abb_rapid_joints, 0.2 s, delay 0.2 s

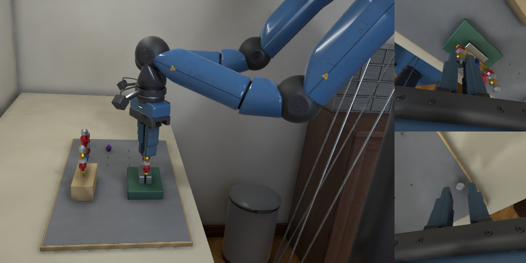R joints 1 29 59 0 -88 -168, 603 -227 55, 0 0 -100, -23 -97 0, 26. L joints -14 23 83 0 -106 -126, 557 100 135, 0 0 -100, 64 -76 0, 14. Torso joints 744. Camera 474 943 514, -3 -93 -36, -100 0 9
T_ROB_R: MoveAbsJ [1.3,28.9,58.6,0.2,-87.6,-168.0], vmax, fine, tool0;
T_ROB_R: g_MoveTo 26.1;
T_ROB_L: MoveAbsJ [-13.5,22.8,82.8,0.1,-105.6,-126.3], vmax, fine, tool0;
T_ROB_L: g_MoveTo 13.7;
Set_torso [744.5];

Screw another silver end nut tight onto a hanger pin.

T_ROB_L: MoveAbsJ [-13.5,22.9,82.6,0.1,-105.6,-166.4], vmax, fine, tool0;
T_ROB_L: g_MoveTo 28.7;
